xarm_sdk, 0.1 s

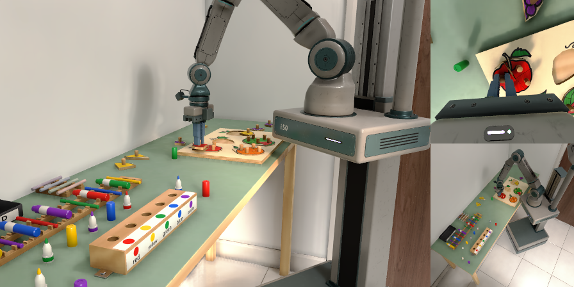R 332 -312 46, 0 0 -100, -91 -42 0, 11. Base. Camera 982 878 369, -50 -83 -24, -86 51 1
arm.set_servo_cartesian([332.1, -311.7, 46.2, -179.9, -0.2, -65.1])
arm.set_gripper_position(85)
base.move(0.0, 0.0, 0.0)

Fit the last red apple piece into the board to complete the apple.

arm.set_servo_cartesian([332.2, -310.4, 41.1, -179.9, -0.2, -64.6])
arm.set_gripper_position(0)
